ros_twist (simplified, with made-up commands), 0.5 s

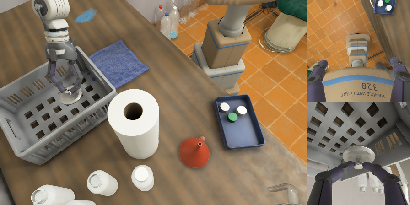R 372 -748 151, 55 -14 -83, 31 95 4, 17, tips 0 -17 145, 0 16 145. L 283 -27 389, 0 0 -100, 0 -100 0, 126, tips 0 75 146, 0 -74 147. Camera 745 -533 696, -45 7 -89, 18 98 -2

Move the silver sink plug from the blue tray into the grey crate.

right_twist: {linear: {x: 0.030, y: -0.084, z: -0.149}, angular: {x: -0.06, y: 0.16, z: -0.17}}
right_gripper: {position: 0.002}
right_thumb: {thumb_x: 0.000, thumb_y: 0.000, thumb_z: 0.000}
right_index: {index_x: 0.000, index_y: 0.000, index_z: 0.000}
left_twist: {linear: {x: 0.000, y: 0.000, z: 0.000}, angular: {x: 0.00, y: 0.00, z: 0.00}}
left_gripper: {position: 0.126}
left_thumb: {thumb_x: 0.000, thumb_y: 0.000, thumb_z: 0.000}
left_index: {index_x: 0.000, index_y: 0.000, index_z: 0.000}
